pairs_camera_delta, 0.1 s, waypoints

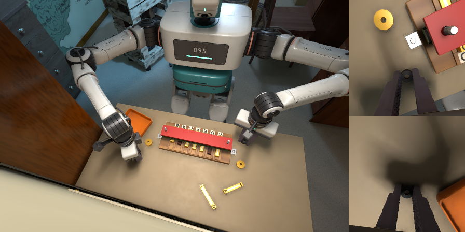R -151 162 738, 8 52 85, -32 -80 52, 21. L 292 102 735, 8 52 85, -85 -41 33, 21. Base. Camera 715, -7 -52 -85

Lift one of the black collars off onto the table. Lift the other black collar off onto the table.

R: position x=+0 y=-1 z=-1 rotation rx=-0.1 ry=+0.0 rz=-0.1 grip=+39 | L: position x=+0 y=+0 z=+0 grip=+39 | base forward=+1 left=+0 turn_left=+0.0
